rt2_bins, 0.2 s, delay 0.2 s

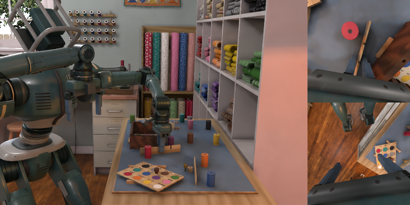R 351 -39 267, 0 0 -100, 0 100 0, 110. L 357 369 33, 0 0 -100, -85 52 0, 20. Base. Camera 1251 -718 560, -64 74 -22, 75 66 1

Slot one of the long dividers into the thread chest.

0 128 128 128 128 128 128 0 128 128 128 128 128 128 255 128 128 128
